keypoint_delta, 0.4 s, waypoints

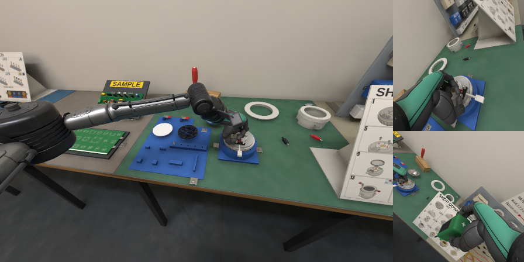R 522 3 115, -2 100 0, 0 0 100, 37, tips 16 18 124, 24 70 125, 6 70 126, -10 43 56, -22 42 51. L 119 348 340, 12 99 -6, -83 7 -56, 0, tips 18 -35 106, 20 -54 108, 7 -44 66, -10 -42 59, -22 -41 54. Base. Head 11 27. Camera 1198, -3 66 75, 100 5 0

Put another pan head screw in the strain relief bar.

R500499500499499514499499485t501517497i498493499m499492497r500500500l500500501 L500500500494500497505499504t499503500i499492500m500500506r500500502l500500502 B500500500 E500500
